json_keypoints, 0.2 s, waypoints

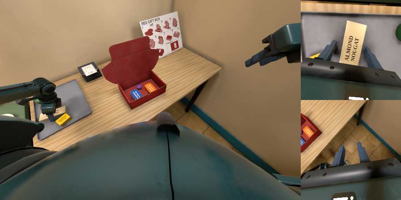R 420 -291 348, 48 0 -88, 15 -98 8, 33. L 302 597 19, -23 38 -90, 85 52 0, 76. Base. Head 7 55. Camera 101 8 534, 58 7 -81, 12 -99 0
{"right": {"points": [362.6, -290.5, 453.3, 415.5, -264.2, 345.5, 423.8, -316.8, 349.9]}, "left": {"points": [330.2, 551.3, 126.6, 343.1, 622.1, 19.2, 261.2, 571.6, 19.1]}, "base": [0.0, 0.0, 0.000], "head": [0.122, 0.952]}

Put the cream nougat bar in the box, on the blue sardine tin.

{"right": {"points": [362.9, -289.5, 453.5, 416.0, -263.4, 345.7, 424.1, -316.1, 350.2]}, "left": {"points": [330.2, 551.3, 123.6, 327.8, 612.7, 16.3, 276.5, 581.1, 16.2]}, "base": [0.1, -0.1, 0.000]}
